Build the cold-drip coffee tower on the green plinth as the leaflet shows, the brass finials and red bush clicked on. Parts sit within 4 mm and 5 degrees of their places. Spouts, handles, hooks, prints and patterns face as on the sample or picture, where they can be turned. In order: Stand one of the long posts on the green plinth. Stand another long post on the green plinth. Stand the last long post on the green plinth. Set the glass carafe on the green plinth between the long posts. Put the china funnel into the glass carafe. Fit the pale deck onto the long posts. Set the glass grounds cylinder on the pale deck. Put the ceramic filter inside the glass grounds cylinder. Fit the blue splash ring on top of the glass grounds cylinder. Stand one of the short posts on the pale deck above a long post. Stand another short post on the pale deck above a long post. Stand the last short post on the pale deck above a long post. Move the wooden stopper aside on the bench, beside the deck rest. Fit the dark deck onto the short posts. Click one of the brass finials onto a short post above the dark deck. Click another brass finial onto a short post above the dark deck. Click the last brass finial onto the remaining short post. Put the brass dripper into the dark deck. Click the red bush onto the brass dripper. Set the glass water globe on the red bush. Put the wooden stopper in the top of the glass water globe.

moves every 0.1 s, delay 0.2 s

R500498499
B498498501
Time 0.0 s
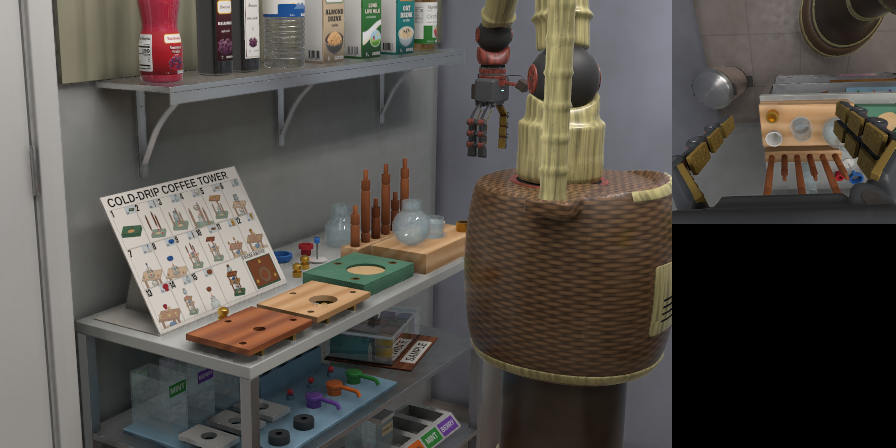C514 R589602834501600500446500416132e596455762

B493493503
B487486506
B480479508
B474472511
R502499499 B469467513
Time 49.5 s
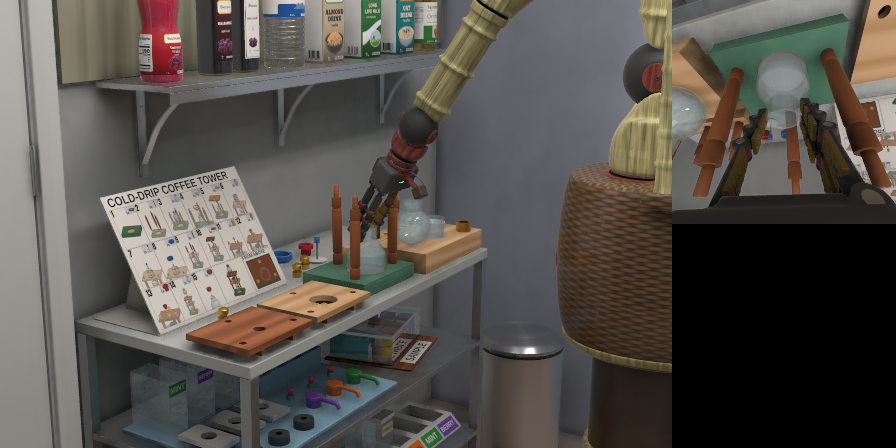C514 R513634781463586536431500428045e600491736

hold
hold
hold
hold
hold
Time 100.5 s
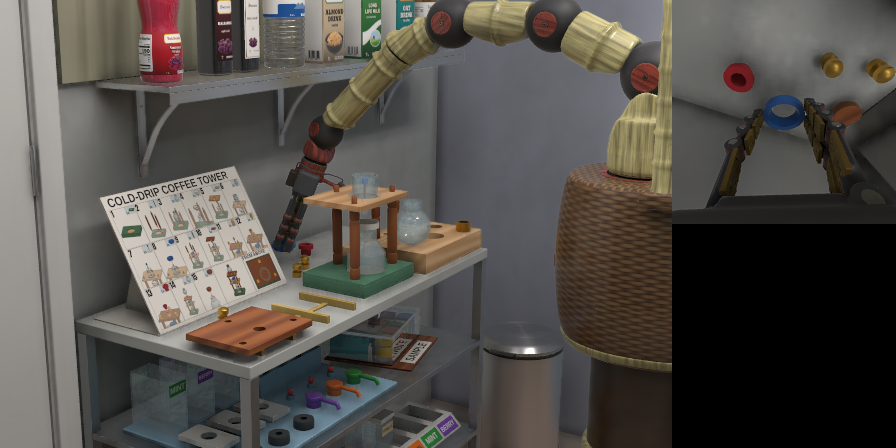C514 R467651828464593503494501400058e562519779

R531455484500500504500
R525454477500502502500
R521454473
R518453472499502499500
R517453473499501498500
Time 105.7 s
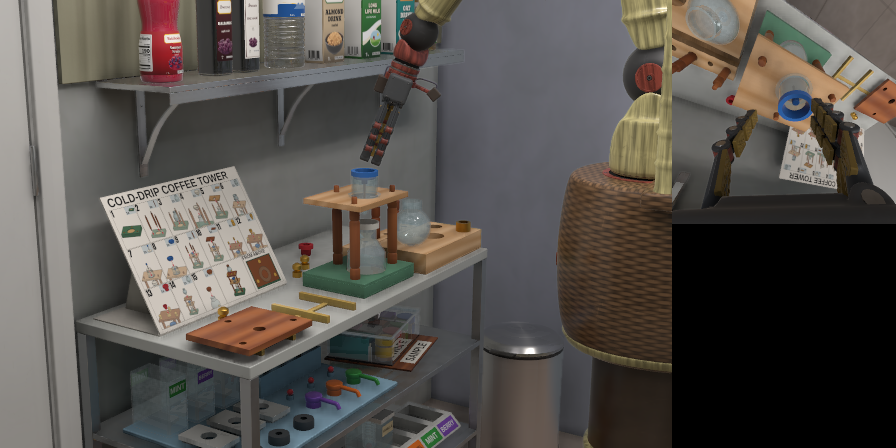C514 R517593790464593502495501400077e605453749

R503525548500496500500
R502530545501496500500
R500535540501496500500
R497538536501496500500
R493542530501497500500
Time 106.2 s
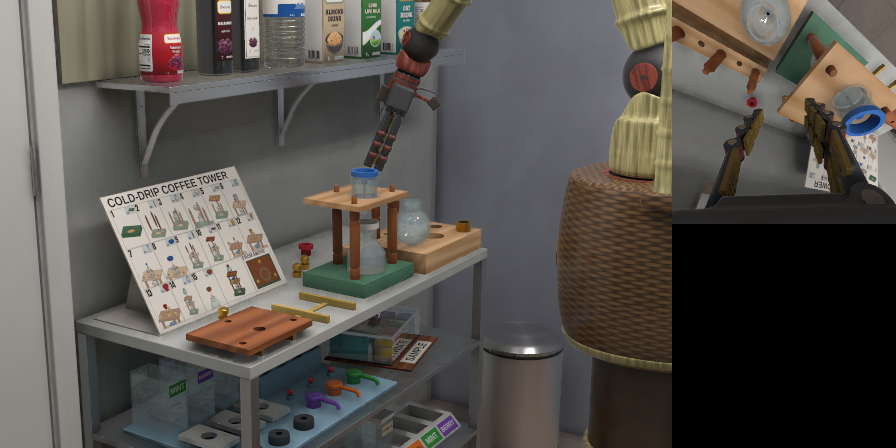C514 R519603815464593499502499400055e600464765

R491546525501497499500
R489546517502497499500
R488541512502497499500
R491529506
R494517503501499500500
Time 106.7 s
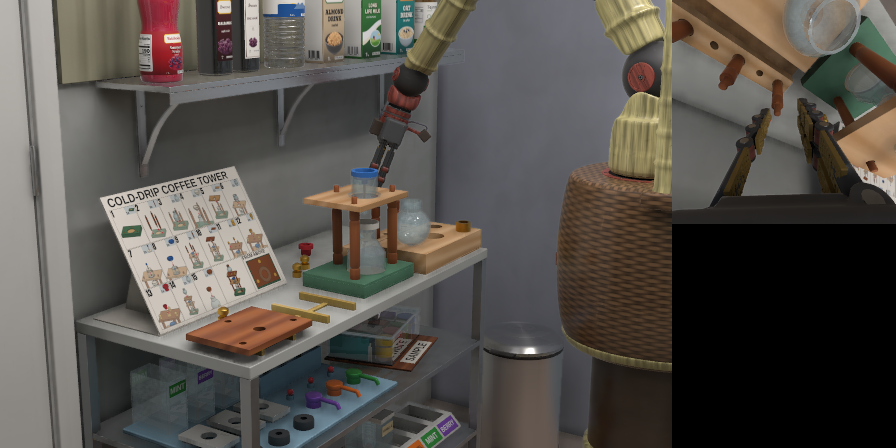C514 R515625830465594496509499400039e591483781

R498506500
R500501499
hold
hold
hold
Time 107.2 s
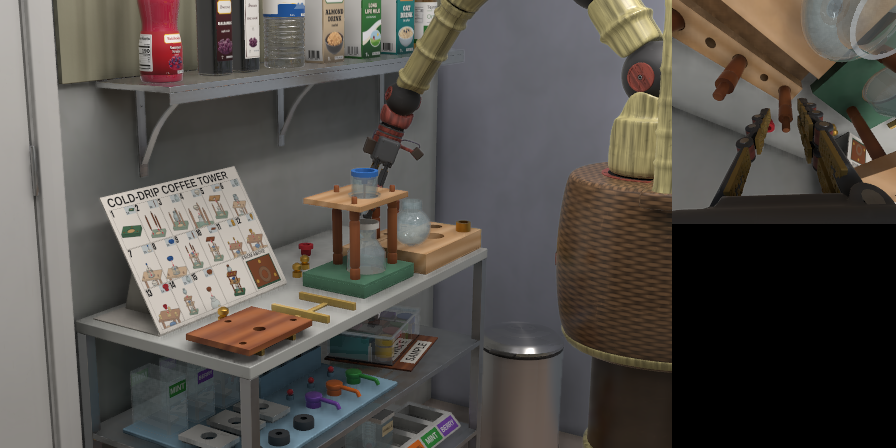C514 R513635833466594496511500401039e587491784

hold
R500498498
R500498497
hold
hold
hold
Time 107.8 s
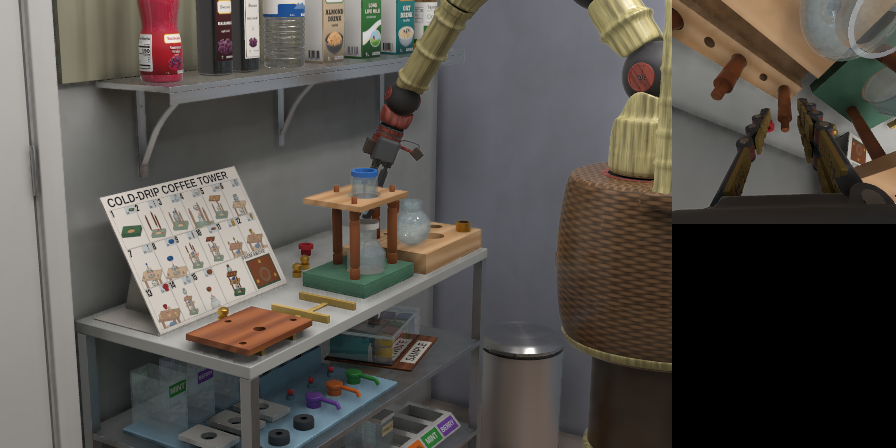C514 R512635832466594497511500401039e587491784

R499502499
R497507499
R495514498
R493519498
R492522498
R493522498
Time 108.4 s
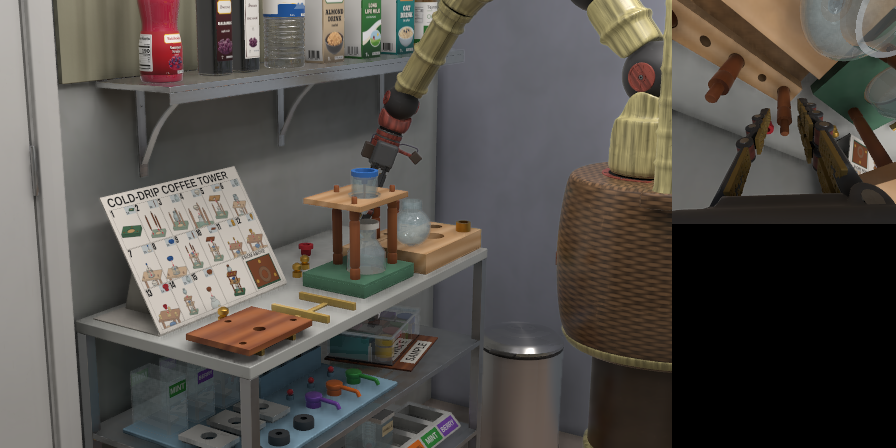C514 R511638832466594497511500401039e585494785

R494516499
R497510499501500500474
R498504499
hold
hold
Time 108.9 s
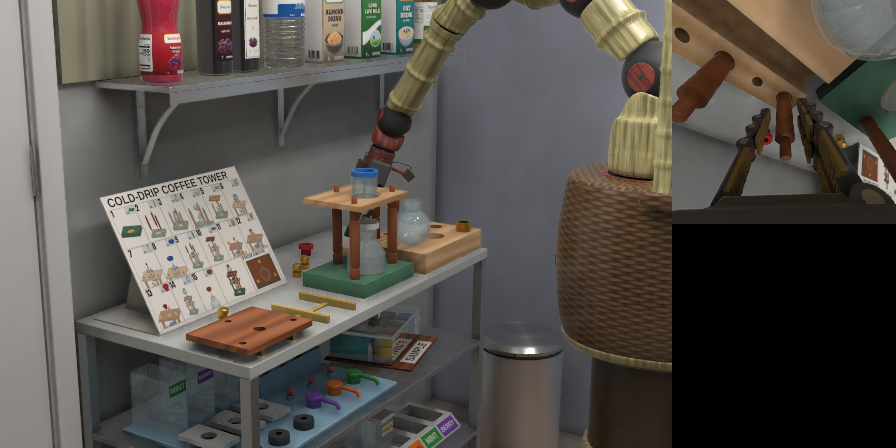C514 R507648832466594497511500401039e581502786

Re493501507
hold
hold
hold
hold
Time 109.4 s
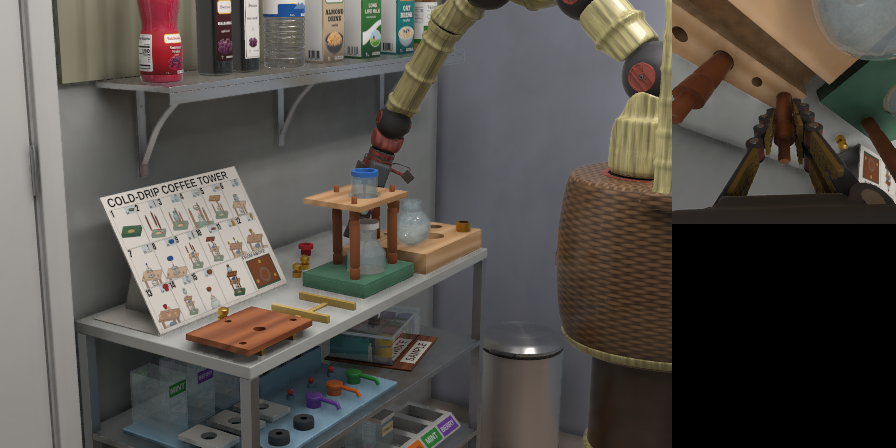C514 R507649832466594497511501401022e580502787

hold
R501492499
R501484499
R501472499
R501463498
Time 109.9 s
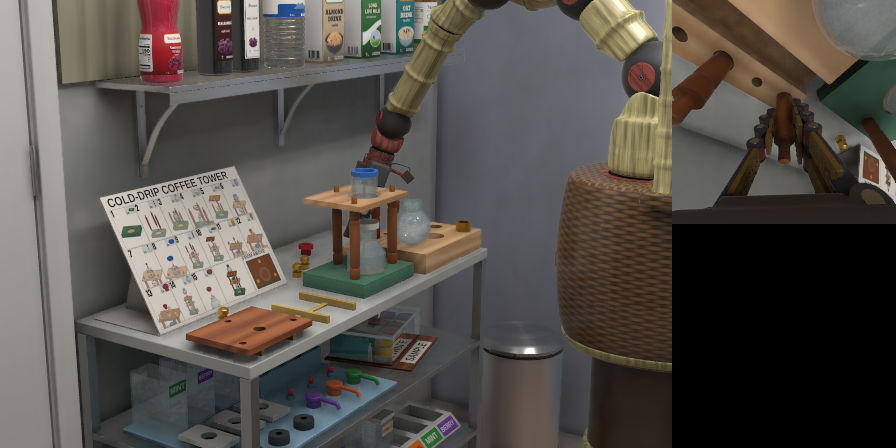C514 R507648832466594497511501401021e580502787

R502452496
R504446492499499499500
R506442489
R507441487
R506441485500499499500
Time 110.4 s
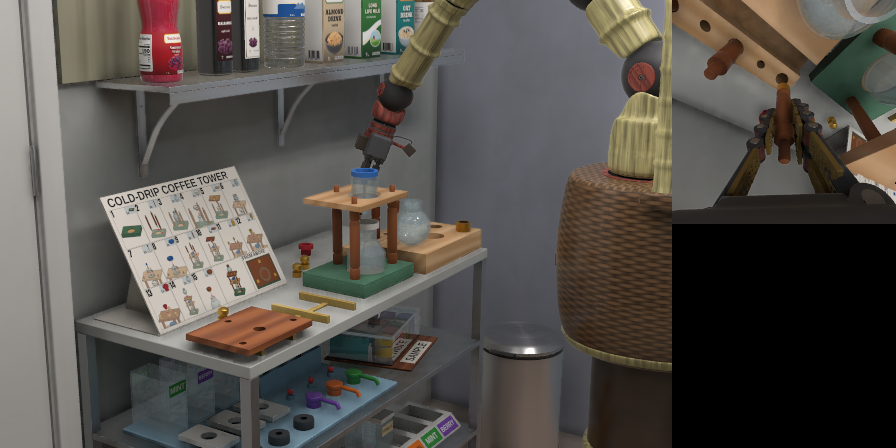C514 R508629831466594497511501401021e585487782

R504442481
R497448473500499498500
R489456464
R481470455499500499500
R477483450
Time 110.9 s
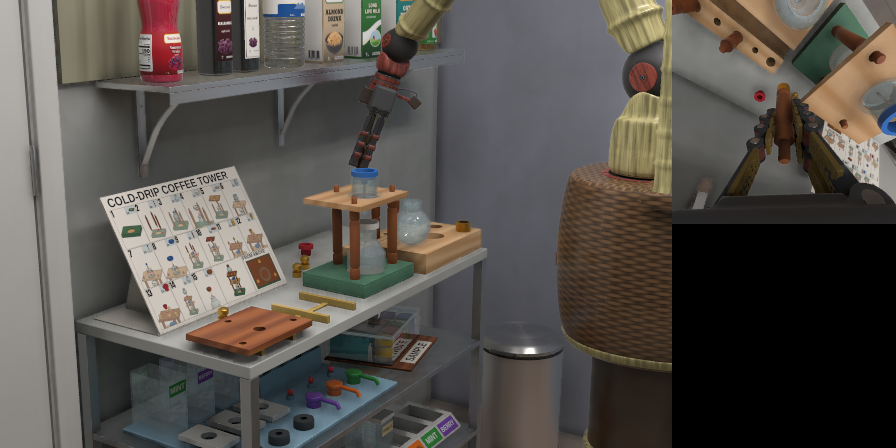C514 R510601822467594497512501401021e594468770

R476494451499501501500
R477499456
R484502467
R490503479
R496501491499500501500
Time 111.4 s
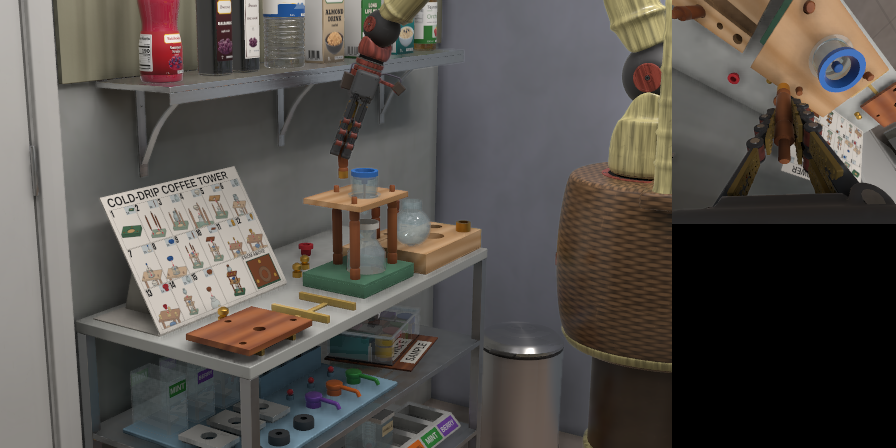C514 R498593799468595497511501401021e592462757

R500499497
R502497501500500501500
R502498501
hold
hold
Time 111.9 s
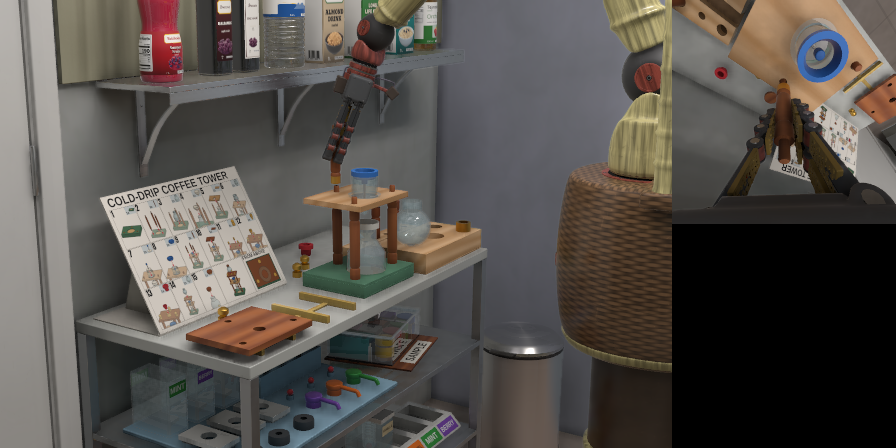C514 R495594793467594497511500401021e591463754

hold
R502498501
hold
R502498501
R502498501
hold
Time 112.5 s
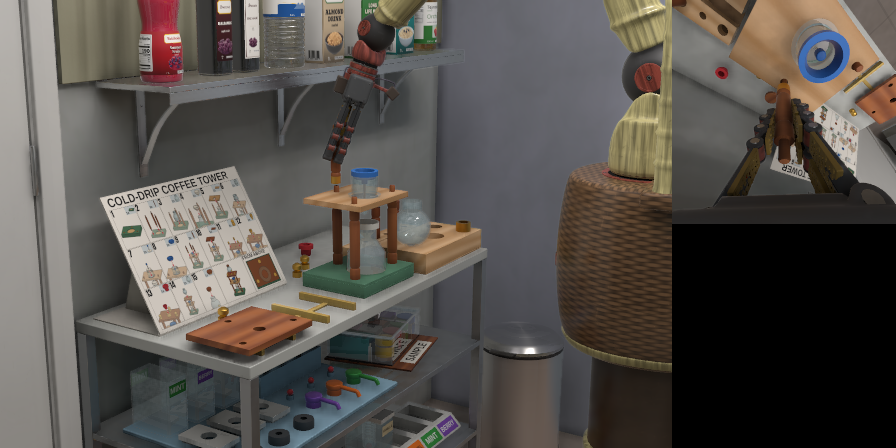C514 R495594794467594497511501401021e591463754

hold
R502499499501500501500
R503501498502500502500
R503503498
R502505500
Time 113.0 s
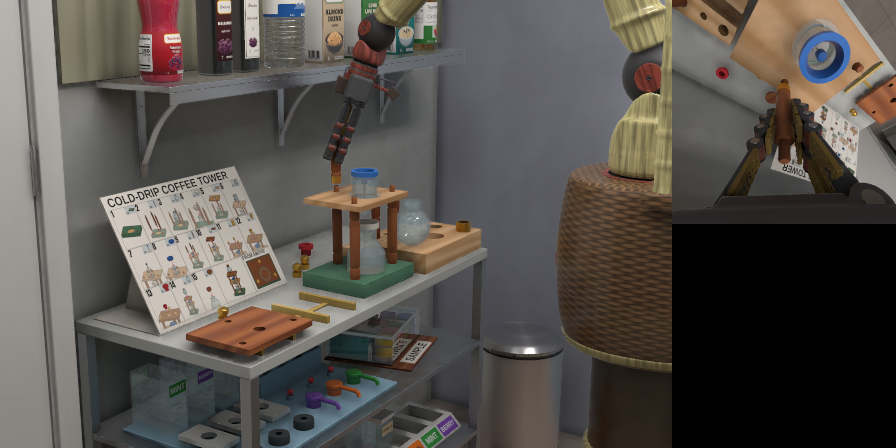C514 R495594794466594497511501401021e591463754

R501507501
R501509501
R502507500
R502508500
hold
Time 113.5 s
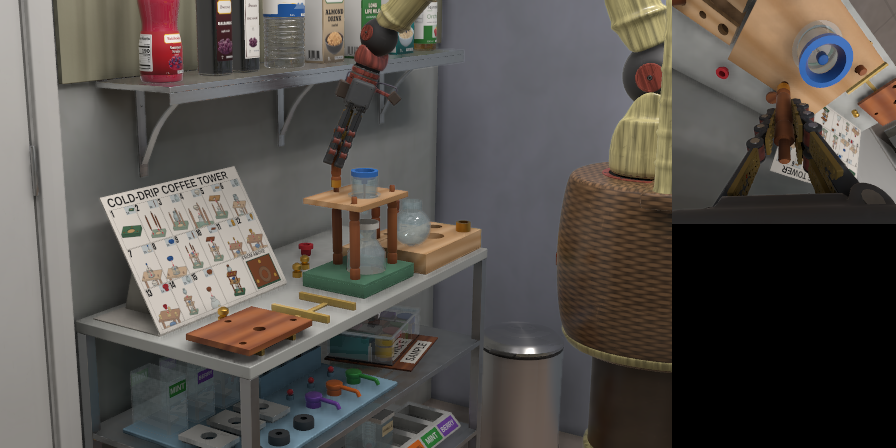C514 R495596793465594498511502401021e590463754

hold
R502510500500500500500
R502513499
Re490505506
hold
hold
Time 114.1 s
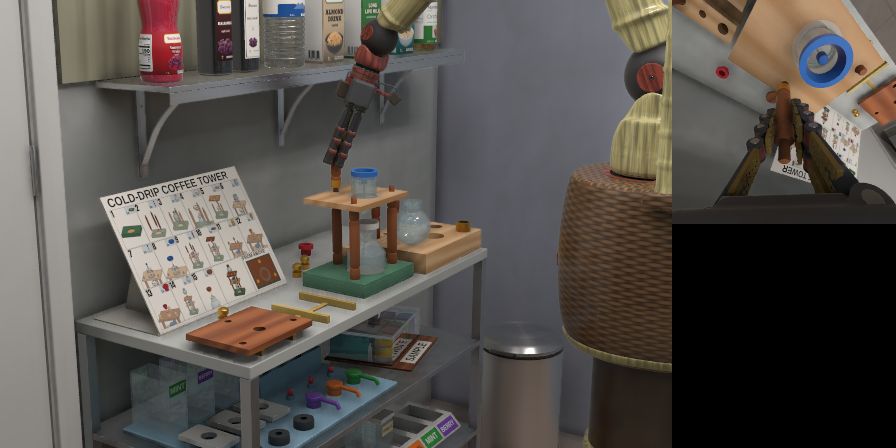C514 R495596794464593498511502401021e590464755

hold
R504515498
R505517498
R506520498
R506523498499500499500
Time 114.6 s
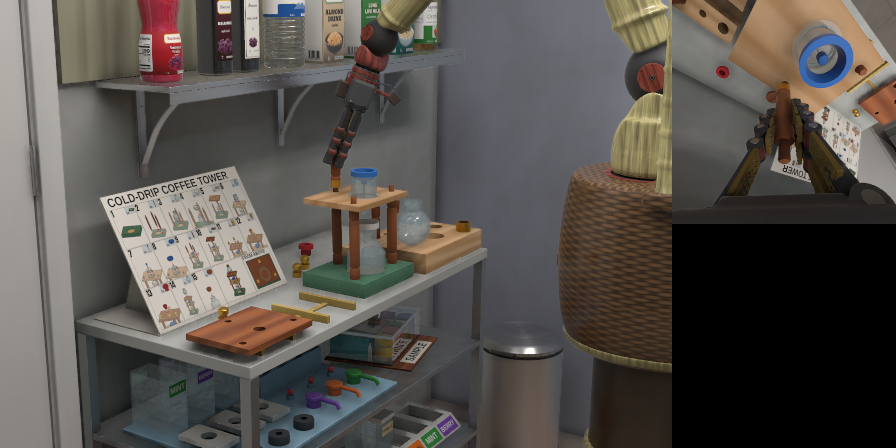C514 R495597794464593499511503401021e589464755

R506524497
R506523497
hold
R505519497
R505515497
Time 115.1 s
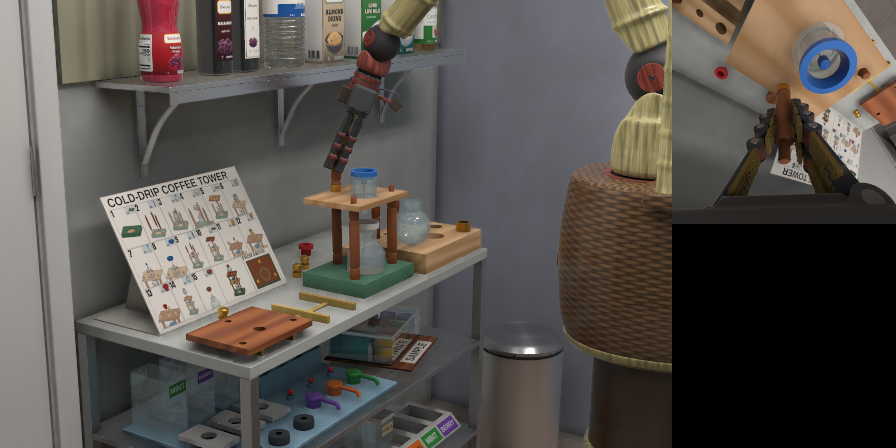C514 R496599794463593498511503401021e589465756

R504510497
R504509497
hold
R505509498
hold
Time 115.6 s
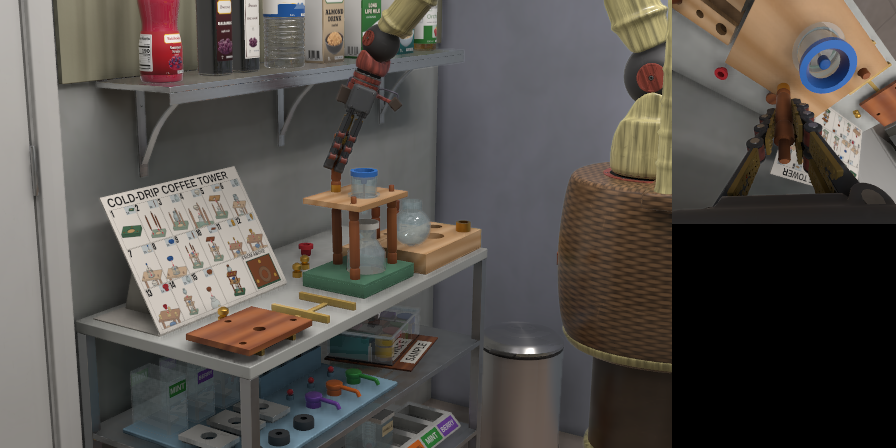C514 R495599794464593498511502401021e589464755

R505508498500500499518
R504504498
R504500498
R504499498
hold
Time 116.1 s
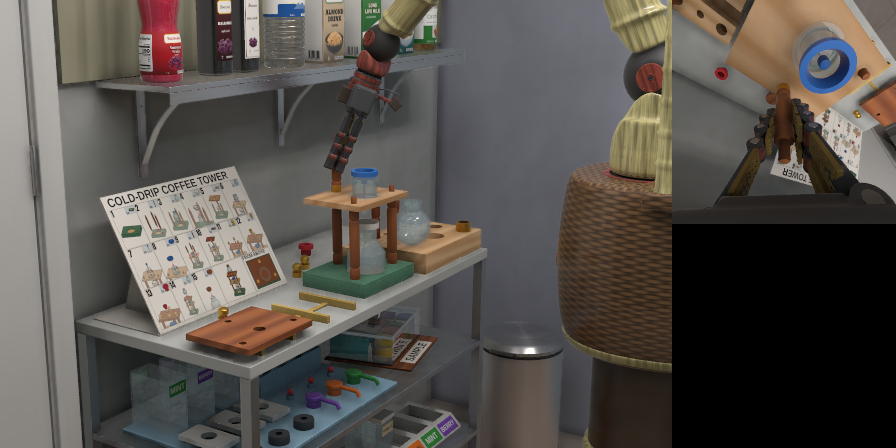C514 R496599793464593499511503401021e589464755

hold
hold
hold
hold
R503493501
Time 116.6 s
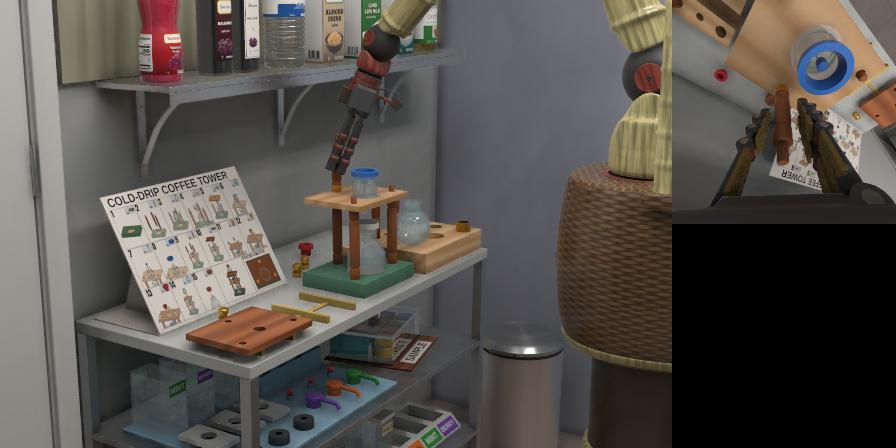C514 R496599793465593498511502401039e590464755

R508486501
R519481501499501500500
R532483501499502500500
R544490505500504500500
R551499511500506500500
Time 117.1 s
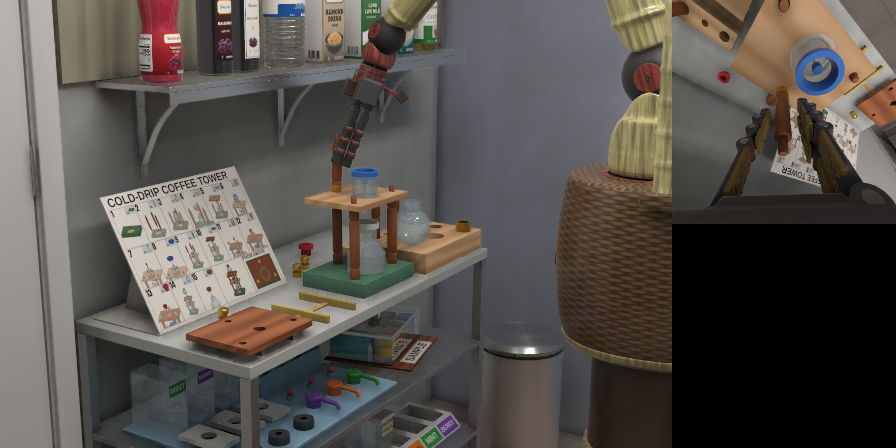C514 R501594793465594498510502401039e593461754

R547510521499508500500
R536517532499509500500
R523525541500510500500e494514527
R514529546500510500500e489520532
R510532547500510500500e486525534
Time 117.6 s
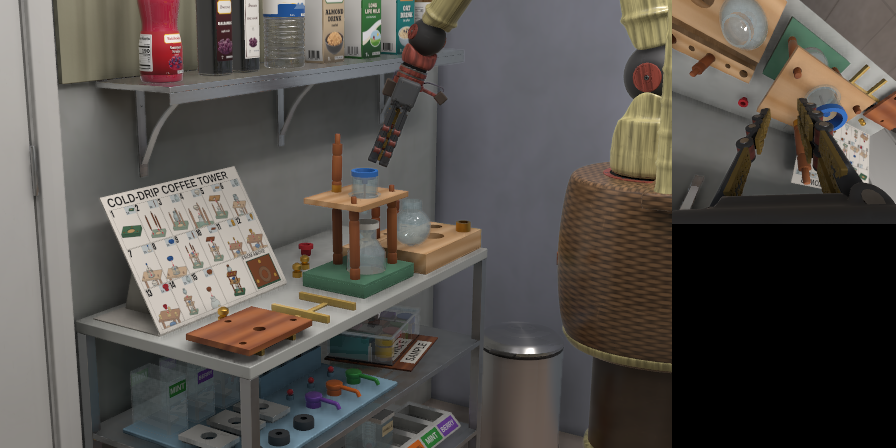C514 R522598803464593502498501400039e605456755

R510532547500511500500e487528534
R509532545501512500500e486528532
R509533544501512499500e486530533
R506535543501511499500e484534533
R502534544500511499500e484536533
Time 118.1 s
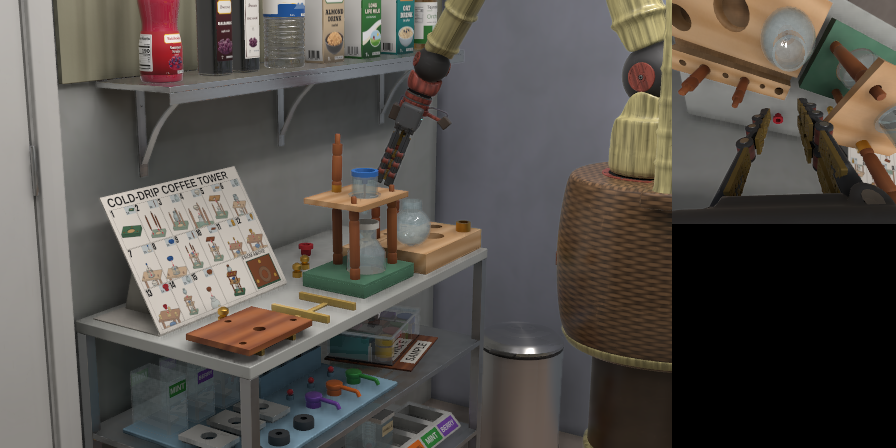C514 R527615827465593508479500402039e600467771

R497533540500510499500e483537530
R493530535501509499500e483535526
R493523524501507500500
R494513514501504500500
R497504505501502500500
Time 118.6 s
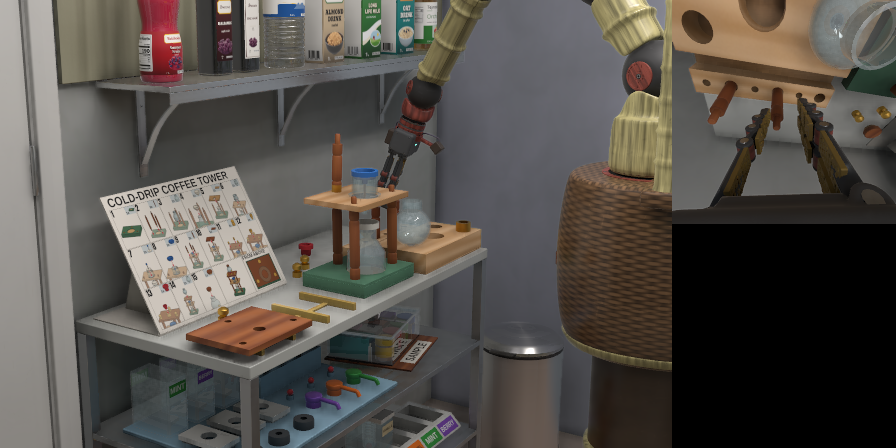C514 R526633847469594512462500407039e593484786

hold
hold
R500498499
R500500499
R498505500
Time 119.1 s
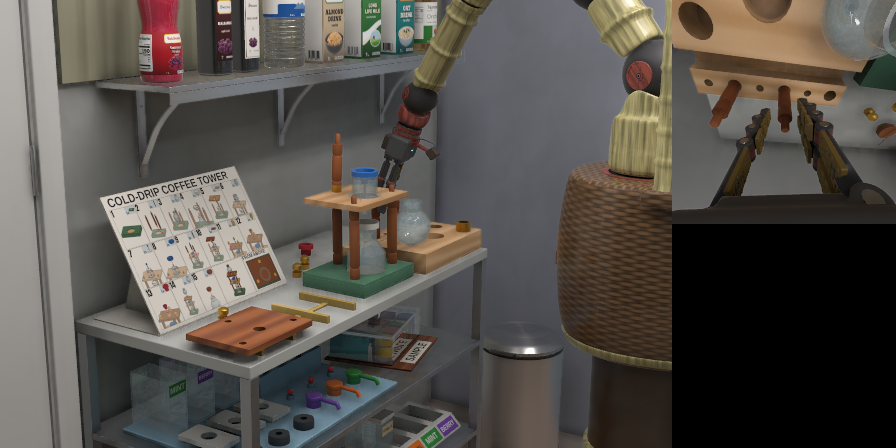C514 R525635850469594514460500408039e591488789

R496512500
R492521502
R490526503
R492525502
R494518501501500501474
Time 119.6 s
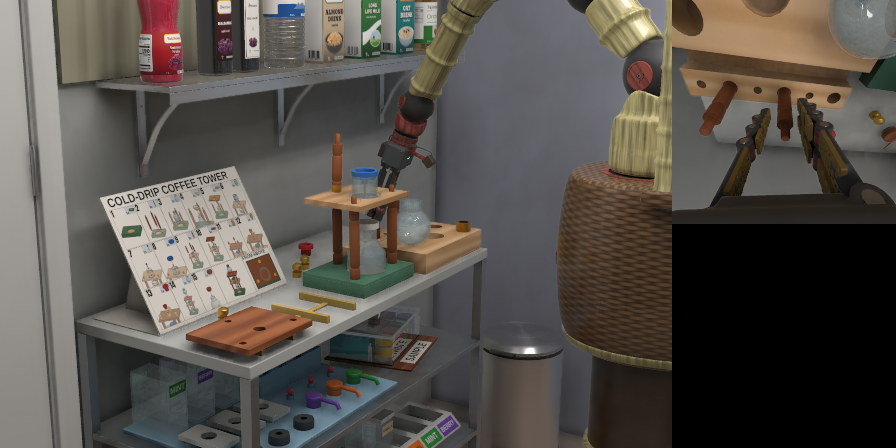C514 R523642851469594514460500408039e589493791

R497508500
R499502499
hold
hold
hold
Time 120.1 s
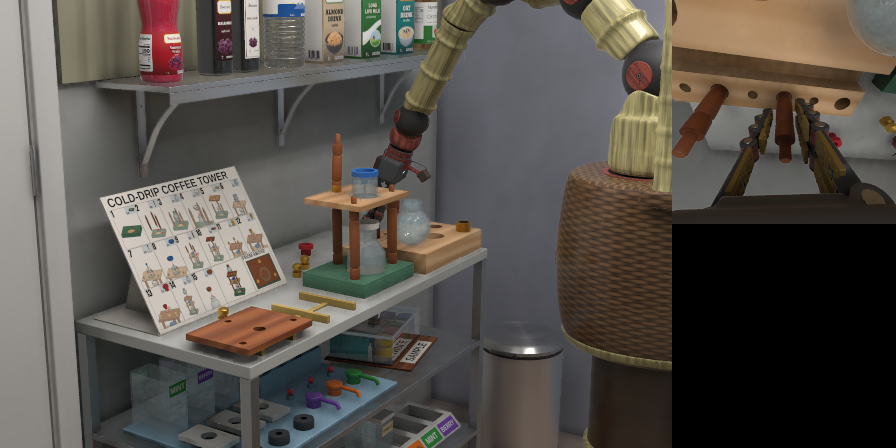C514 R520649852469594514460501408028e586500793

hold
hold
hold
hold
hold
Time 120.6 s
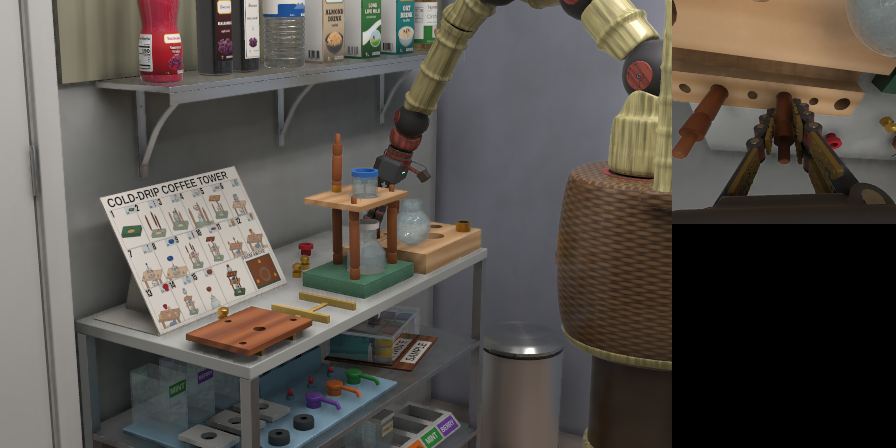C514 R520649852469594514460501408021e586500793

R501498497
R501498497500500500490
hold
hold
hold
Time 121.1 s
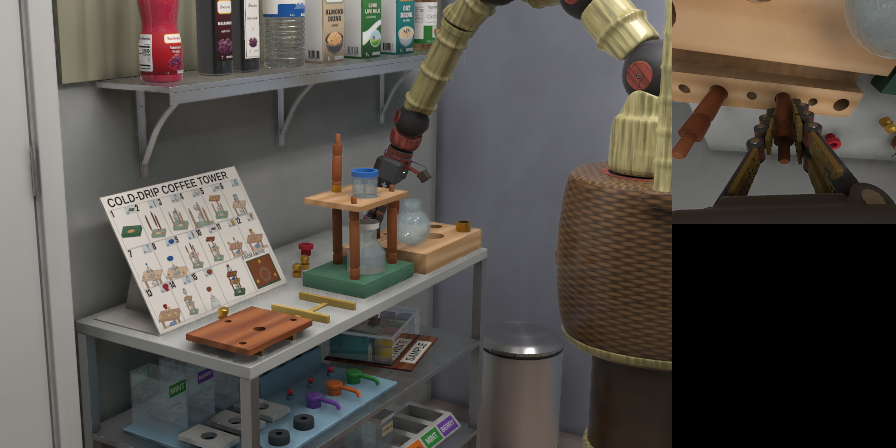C514 R520649852469594514460501408021e586500793

hold
hold
R501491499
R501483498
R501472498
R502465496
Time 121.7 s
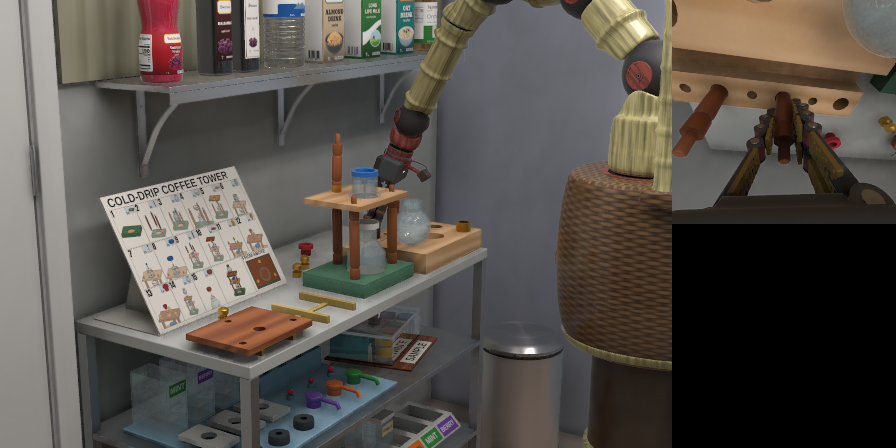C514 R520647852469594514460501408020e586500792

R507456490
R512451483499501500500
R517450474
R520454467499502499500
R520459461
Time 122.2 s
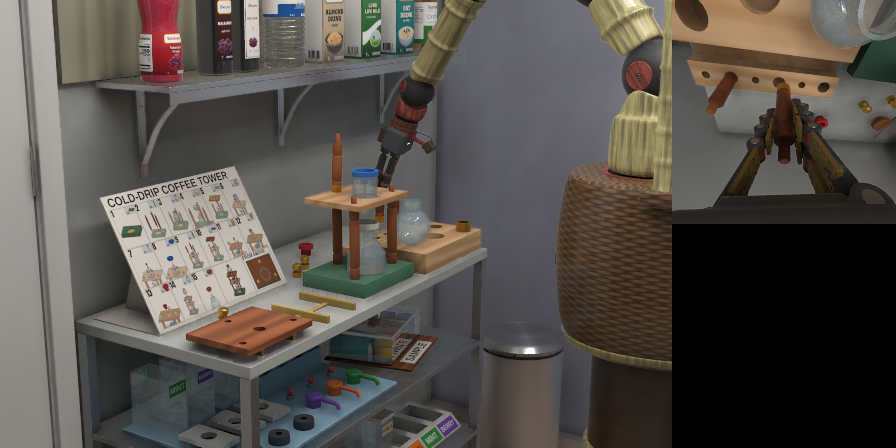C514 R523628847468594515459500409020e591485786

R518461458499502499500
R515464454
R512466451499501498500
R508469448499501498500
R505472447499502498500
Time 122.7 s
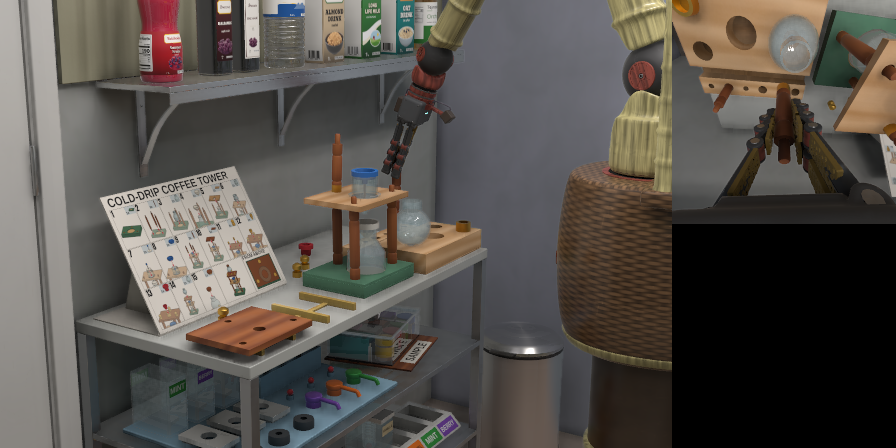C514 R532608827469594515456500410020e601464770

R502474446499503499500
R500477445499503499500
R496480444499504499500
R491483444499504500500
R484489445499504500500
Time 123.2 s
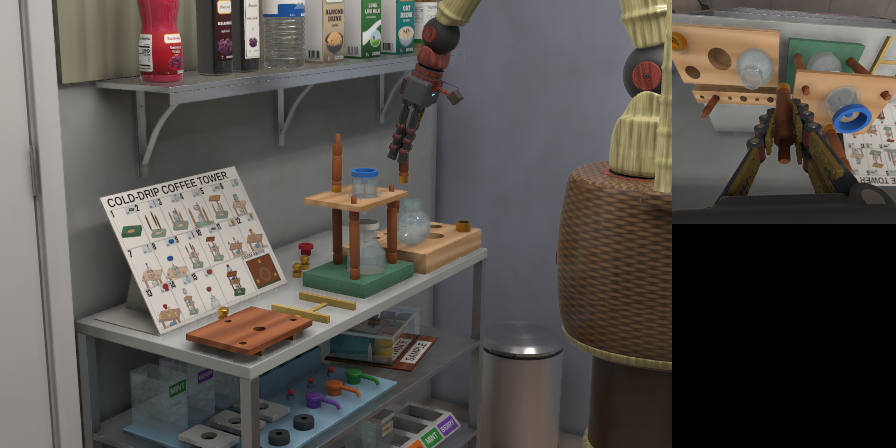C514 R533595800472595516452501412020e608450751

R477494448499503500500
R467500453499503501500
R460503458
R458505465500502502500
R459504473500502502500
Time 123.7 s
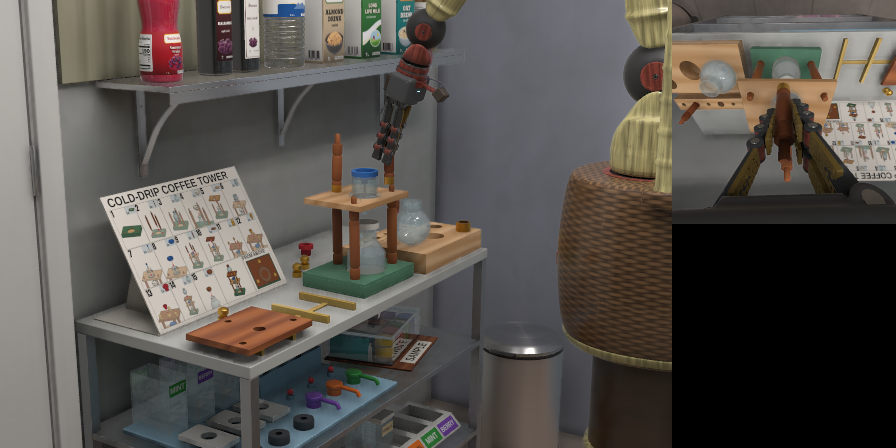C514 R521592774473595518447501415020e607447737

R469503482
R480501490
R492499497500500502500
hold
R502498500
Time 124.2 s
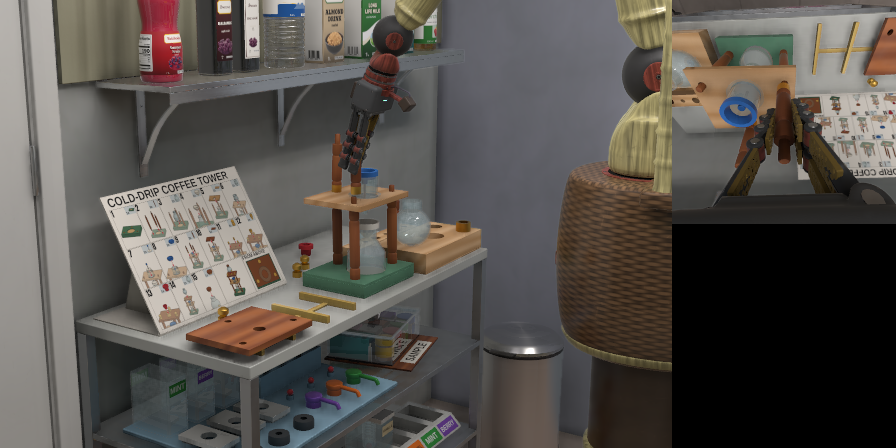C514 R505594764472594519445500417020e596452733

R501498500
hold
hold
R501499502
hold
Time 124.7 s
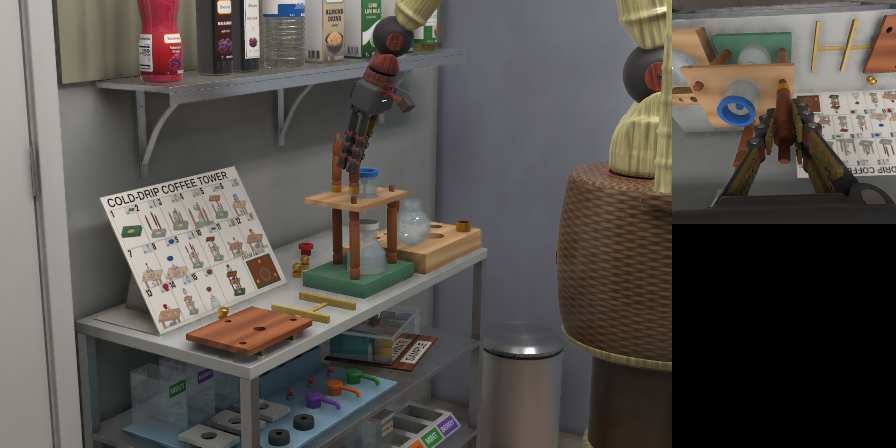C514 R504594764471594519445500417020e596452733

R502498502
R502498501
hold
hold
R501500499501500500500
R501502499
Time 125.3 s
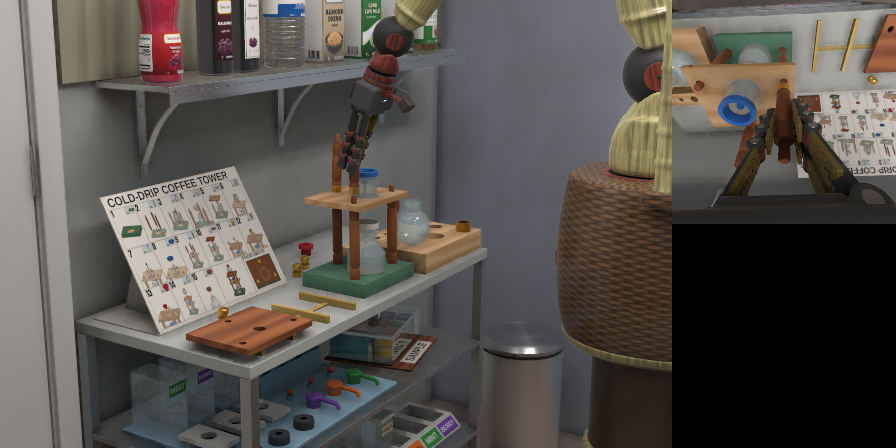C514 R505594764471594519445500417020e596453733

R501504499501500501500
R501505500
R502506501
R502508501
hold
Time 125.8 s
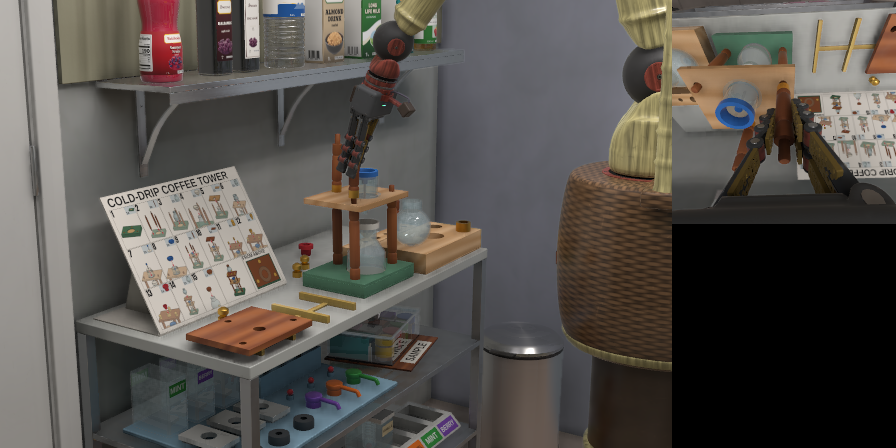C514 R504596764470593520445501417020e595454733

hold
R502511501
R502514501
hold
hold
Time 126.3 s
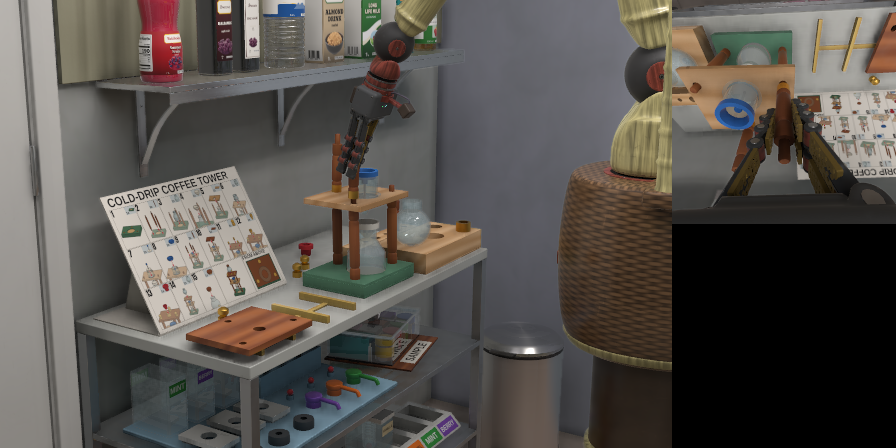C514 R504596764470593520445500417020e594454733

hold
R504510501
R504505500
R504500500
R504496500
